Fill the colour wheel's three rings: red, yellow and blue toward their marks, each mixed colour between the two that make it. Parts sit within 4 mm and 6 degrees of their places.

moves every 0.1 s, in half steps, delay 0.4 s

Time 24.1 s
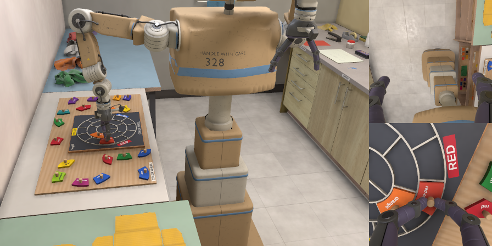C530 R421713587500600500545500411006t500488645i500512646e406590601 L590599514500600500402500482126t500575646i500426647e608535578

Rt500512495i500483493
Rt500504499i500494498
R502496502t500499500i500501500
R502494502t500497500i500503500
R502480502t500495500i500505500
R502466502500498500500t500491500i500509500
R504462494500490500500
R505468482500478500500i500505500
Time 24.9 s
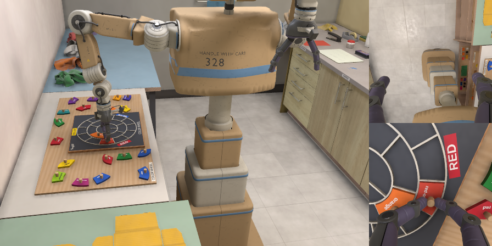C530 R421714587500600500545500411011t500486646i500514646e406590601 L590599514500600500402500482126t500575646i500426647e608535578

R510480461500460500500
R513492445500442500500
R517496431500426500500
R516498423500418500500e490526452
R516498427500420500500
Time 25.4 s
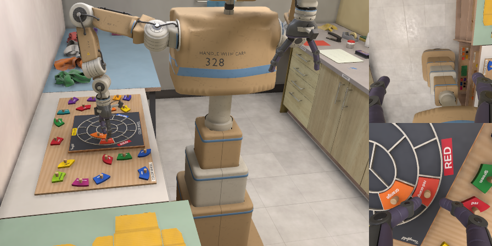C530 R422706583500600500559500419028t500478646i500522646e407585602 L590599515500600500402500482126t500575646i500426647e608535578

R515498435500430500500
R512510451500444502500
R508520466500462502500
R507522480500476500500
R504516492500488500500
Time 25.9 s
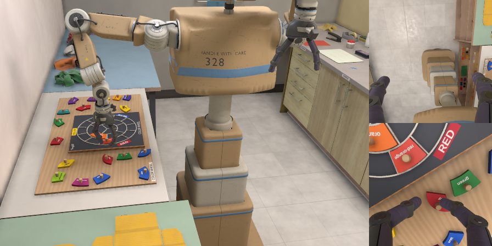C530 R425706564500600500597500474028t500478646i500522646e404591590 L590599514500600500402500482126t500575646i500426647e608535578

R502508498
hold
R502496502
hold
R502498502t500504500i500495500
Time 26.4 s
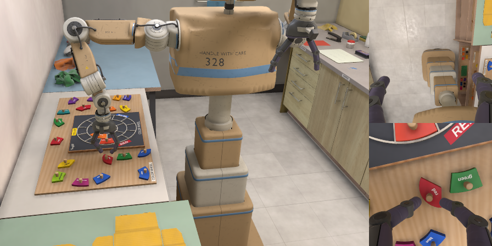C530 R427711559500600500600500495028t500478646i500522646e404596582 L590599514500600500402500482126t500575646i500426647e608535578

R500510500
R498520498t500504500
R498522498t500504500i500495500
R500520502t500504500i500495500
R502512504t500504500i500495500
Rt500504500i500495500
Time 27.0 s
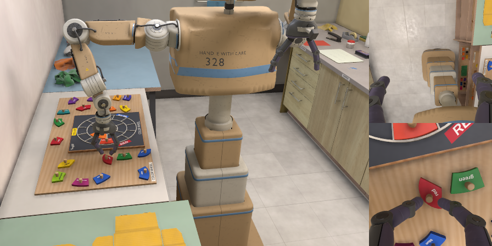C530 R426714558500600500600500494020t500481646i500518646e405597580 L590599514500600500402500482126t500575646i500426647e608535578

Rt500504500i500496500
R500492502t500502499i500496498
R500476502500498500500t500507496i500488494
R500458506500496500500t500513494i500479490
R501446516500486500500t500515493i500478489
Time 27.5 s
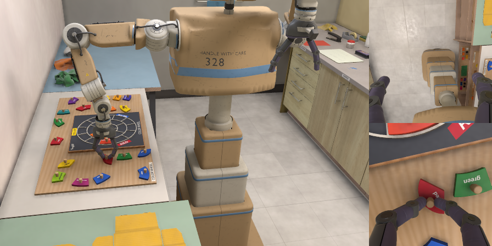C530 R426717558500600500600500494010t500486646i500513647e405599578 L590599514500600500402500482126t500575646i500426647e608535578

R499446530500474500500
R496456548500456500500e501464560
R495470566500438500500e505464560
R492484582500424500500
R490494591500416500500
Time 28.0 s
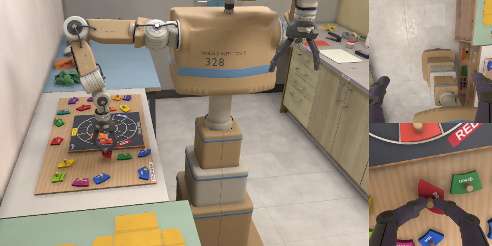C530 R426707561500600500600500504006t500487645i500510646e404592586 L590599514500600500402500482126t500575646i500426647e608535578

R491498597500410500500
R491498595500410500500e514474549
R491496597500408500500e517476553
R491496595500410500500e519482551
R490498589500416500500
